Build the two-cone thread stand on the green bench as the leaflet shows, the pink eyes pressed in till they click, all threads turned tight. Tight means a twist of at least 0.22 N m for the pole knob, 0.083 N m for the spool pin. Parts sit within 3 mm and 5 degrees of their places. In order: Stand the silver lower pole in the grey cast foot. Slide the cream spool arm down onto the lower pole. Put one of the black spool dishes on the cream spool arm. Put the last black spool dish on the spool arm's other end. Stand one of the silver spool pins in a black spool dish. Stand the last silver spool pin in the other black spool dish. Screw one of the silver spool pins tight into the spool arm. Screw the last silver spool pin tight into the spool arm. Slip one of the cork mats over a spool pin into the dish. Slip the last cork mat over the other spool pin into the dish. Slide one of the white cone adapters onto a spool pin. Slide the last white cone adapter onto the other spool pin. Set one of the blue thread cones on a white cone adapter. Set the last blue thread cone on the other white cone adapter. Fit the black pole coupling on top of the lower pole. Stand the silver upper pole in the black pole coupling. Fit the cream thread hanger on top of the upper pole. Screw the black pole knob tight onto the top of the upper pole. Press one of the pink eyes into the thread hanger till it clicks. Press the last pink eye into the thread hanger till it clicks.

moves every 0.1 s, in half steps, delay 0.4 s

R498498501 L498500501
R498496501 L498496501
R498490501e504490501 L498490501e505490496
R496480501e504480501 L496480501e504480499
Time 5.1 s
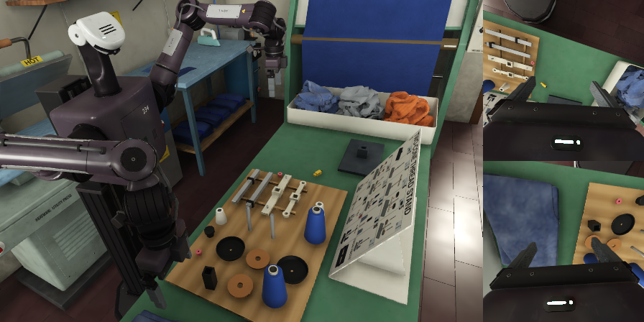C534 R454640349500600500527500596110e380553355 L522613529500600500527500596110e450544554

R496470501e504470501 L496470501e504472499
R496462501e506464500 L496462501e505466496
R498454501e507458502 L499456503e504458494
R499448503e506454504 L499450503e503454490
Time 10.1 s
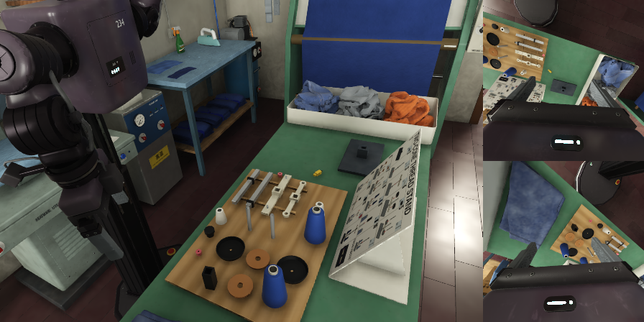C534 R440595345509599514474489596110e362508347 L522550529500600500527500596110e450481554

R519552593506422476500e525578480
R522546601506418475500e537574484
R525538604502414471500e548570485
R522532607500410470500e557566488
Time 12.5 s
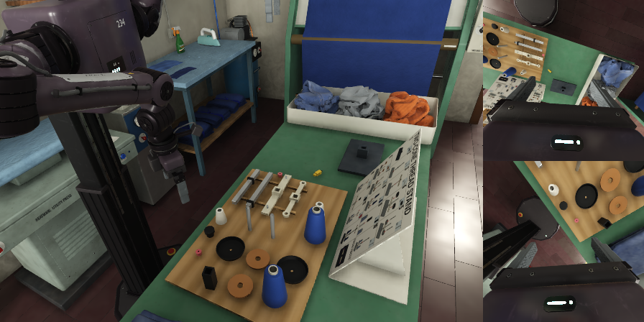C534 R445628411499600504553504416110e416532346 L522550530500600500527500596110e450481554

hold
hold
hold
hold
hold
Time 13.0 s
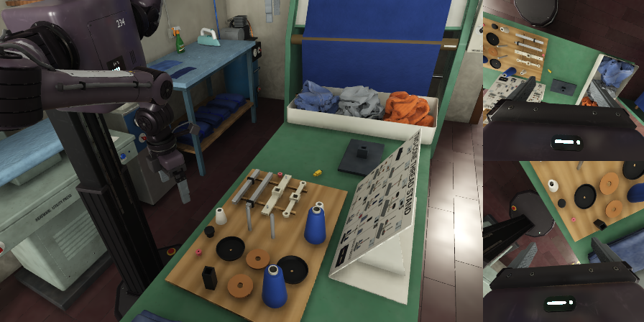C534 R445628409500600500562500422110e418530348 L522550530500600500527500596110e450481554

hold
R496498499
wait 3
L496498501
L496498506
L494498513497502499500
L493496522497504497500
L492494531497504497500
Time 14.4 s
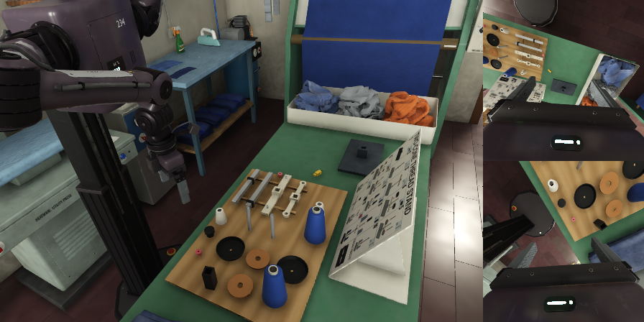C534 R445628409500600500562500421110e417530347 L522550532501600498528501596110e448481557

L481508552490512495500
L478514551488516496500e471520538
L476520549487518494500e470524539
L473526544486522492500
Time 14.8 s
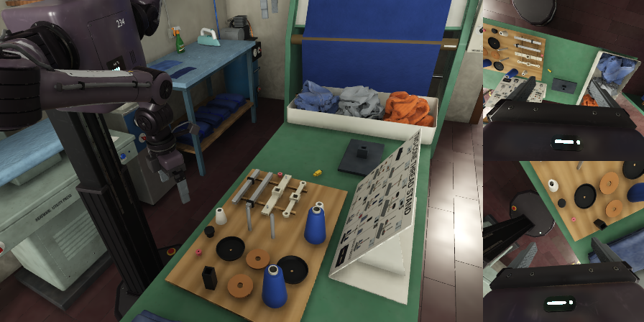C534 R445628409500600500562500421110e417530347 L520549540503600495533504594110e444483563

L473534536484526491500
L474542527482528492500
L473550514481532490500
L477556500481536488500
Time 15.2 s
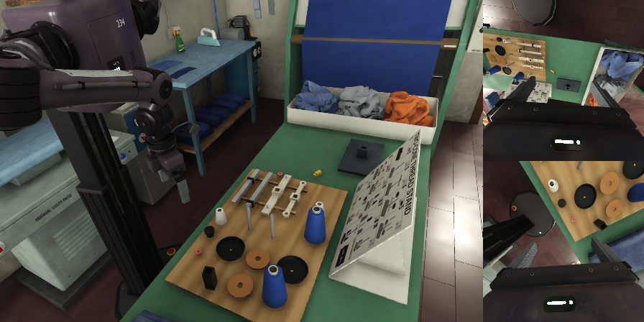C534 R445628409500600500562500421110e417530347 L516553553506599484545512588110e436488573

R497500499 L479560482480540486500e491572539
L481562465477546483500e499582537
L484562444476550481500e506578528
L486558428477554479500e518578519
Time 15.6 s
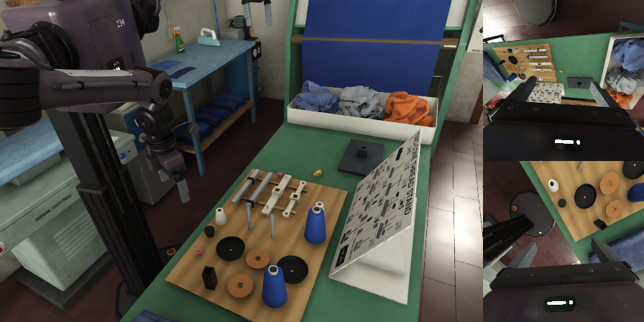C534 R445628409500600500562500421110e417530347 L511562559508595469565519574110e429500584

L486552409476558475500e526586514
L488544392474562471500e536584506
L488536379477566466500e550580497
L482526368478570463500e555576486
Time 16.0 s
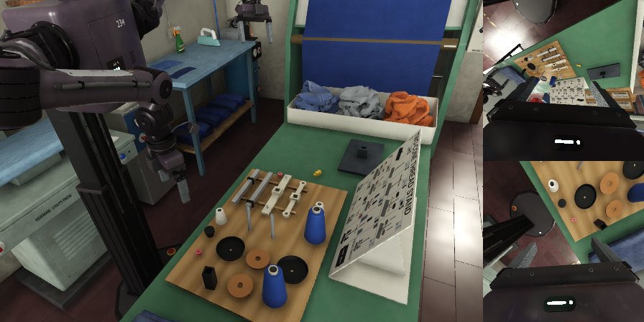C534 R445628409500600500562500421110e417530347 L508576552505587451588520544110e428516592

L478512359477572460500e564566477
L470504355476574458500e571554468
L462496356479576454500e577538459
L455490361480578452500e578524450
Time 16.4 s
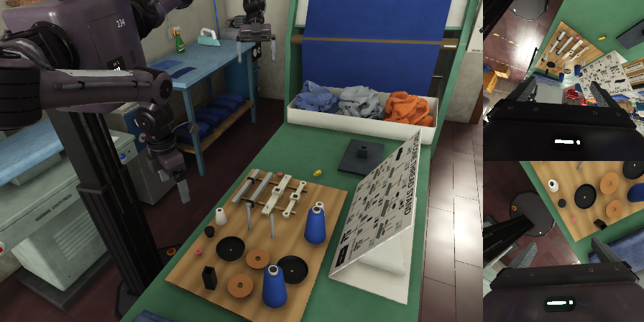C534 R445628409500600500562500421110e417530347 L506586533497577436600506503110e435533593

L446484369482578451500e582510444
L439484380484578450500e578496439
L433486393484580450500e576484434
L430488407486580450500e573474431
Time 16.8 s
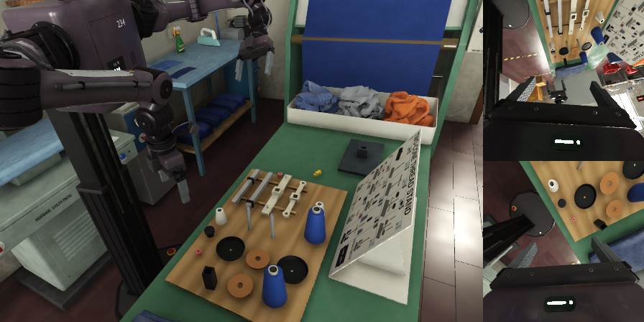C534 R445628409500600500562500421110e417530347 L500589498479568430577468446110e450545587

L429494424490578450500e564462430
L431500440494576453500e552448428
L437508455496576455500e547442430
L442512470499574456500e535438427
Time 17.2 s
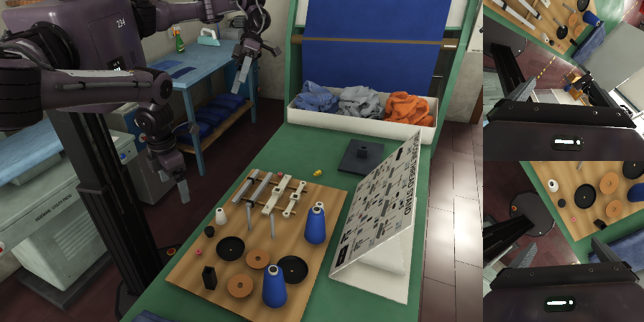C534 R445628409500600500562500421110e418530347 L487586472464570439517440422110e466544574

L452516486504570458500e526432431
L461520499507568461500e516426432
L474522510508564465500e506428436
L483522517512560468500e500430441
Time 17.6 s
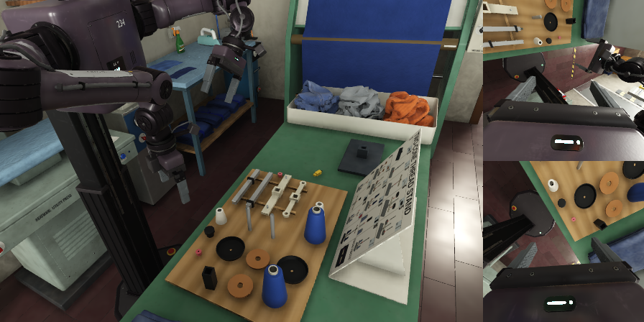C534 R445628409500600500562500421110e418530347 L473586457460581458450442436110e478534559

L492522524512556470500e492432443
L500520530516552473500e487436447
L508514533516548475500e482442451
L511512536518542479500e480446456
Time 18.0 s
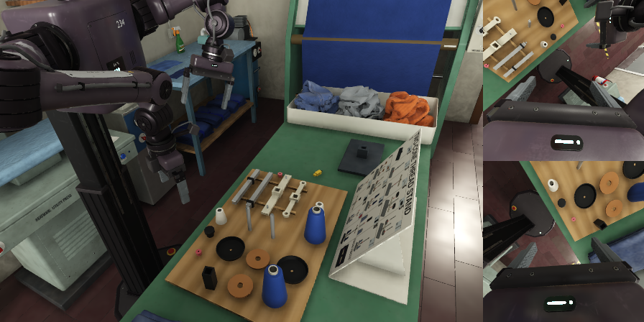C534 R445628409500600500562500421110e417530347 L465591456470593481410466472110e482518544

L516508537517538481500e477450461
L518506536517532483500e477454466
L519504534516528486500e478464468
L517500530515524488500e480470473
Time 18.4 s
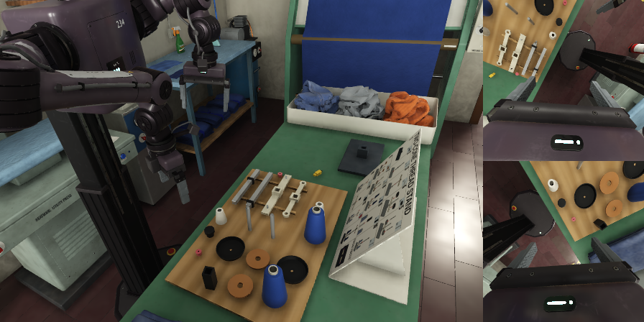C534 R445628409500600500562500421110e417530347 L465595462487599500401487509110e479504533

L516498526513520489500e483474476
L513498523510516492500e485478482
L511498519508510493500e489484487
L507498514505506496500e492490490
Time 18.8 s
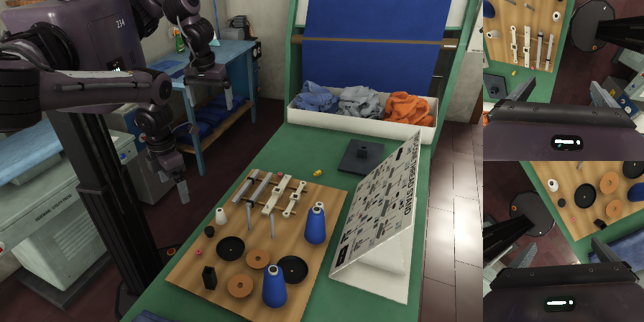C534 R445628409500600500562500421110e417530347 L469597469502599515406497533110e474494526

L501498508504504499500e496496495
L499498504e499500496
L499498503
hold
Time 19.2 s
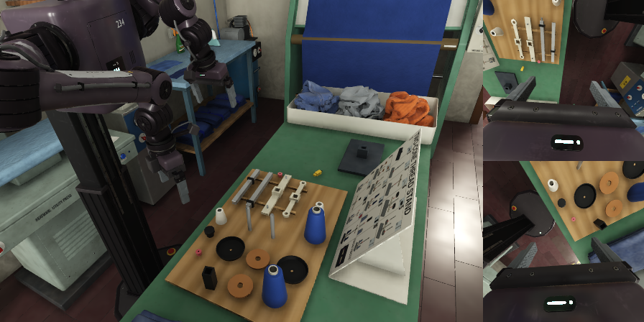C534 R445628409500600500562500421110e417530347 L473597474511597522410500544110e470489522

hold
hold
hold
L495498504
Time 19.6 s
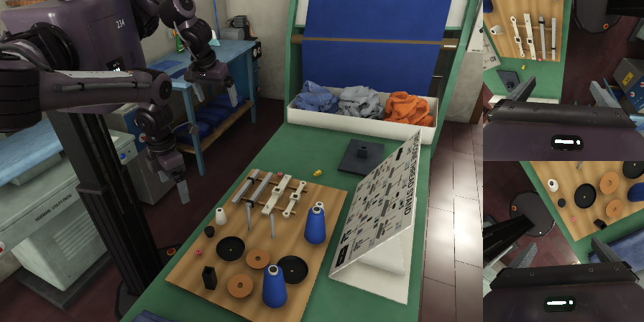C534 R445628409500600500562500421110e417530347 L473596475511597523411499546110e469488521

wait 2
R495504504500500500460 L499508503499500498460
R477534508500500500460 L508546499499500498460
R460566513500500500460 L516588498500500500460
R454582513 L522608496
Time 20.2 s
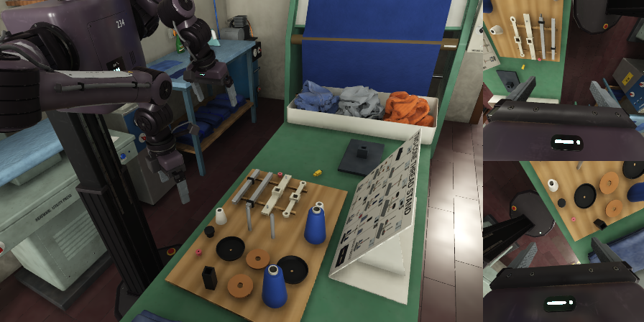C534 R445628409500600500562500421110e417530347 L473596475511597523411499546110e469488522

R454580513500500500460 L523610494
R457566511500500500464 L521610494497500499460
R466550511e494546502 L520608497497500499460
R476530509e490536497 L518606498497500499468e532594478
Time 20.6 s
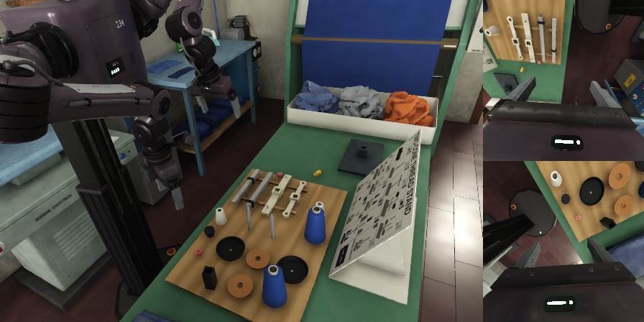C534 R439638411500600500562500421087e419534348 L475610474512596524411500546103e474494517

R486516507 L520608497e534614500
R495506504 L523610498e528626511
L523606498e517624513
L518588498e505608513
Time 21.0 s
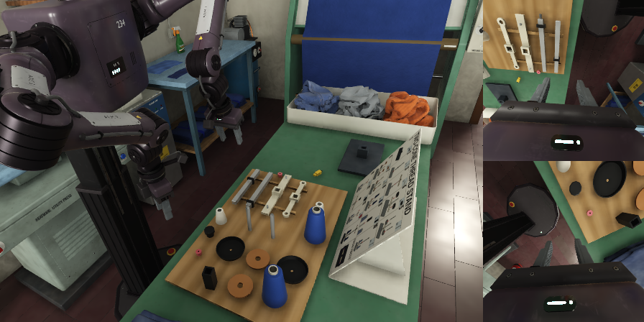C534 R431651412499600500562500421044e420545349 L481634473512597523411500546045e481510507

L512568498e498586511
L506544500e496558512
L503522501e497532510
L501508502
